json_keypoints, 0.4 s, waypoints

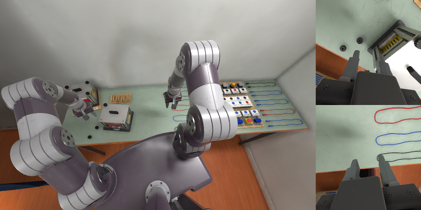R 327 -259 205, 0 1 -100, -25 -97 -1, 44. L 481 248 159, 1 0 -100, 9 -100 0, 39. Base. Camera 3 -26 889, 45 -19 -87, -39 -92 0
{"right": {"points": [327.9, -259.6, 325.3, 335.5, -227.8, 205.5, 319.3, -289.7, 205.2]}, "left": {"points": [479.6, 248.8, 279.5, 484.0, 219.0, 159.6, 478.5, 277.9, 159.3]}, "base": [0.0, 0.0, 0.000]}

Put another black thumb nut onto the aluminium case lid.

{"right": {"points": [328.3, -259.3, 325.3, 335.9, -227.6, 205.5, 319.7, -289.5, 205.2]}, "left": {"points": [461.1, 280.3, 192.0, 477.6, 255.0, 72.2, 447.0, 305.6, 71.9]}, "base": [0.0, -0.1, 0.000]}
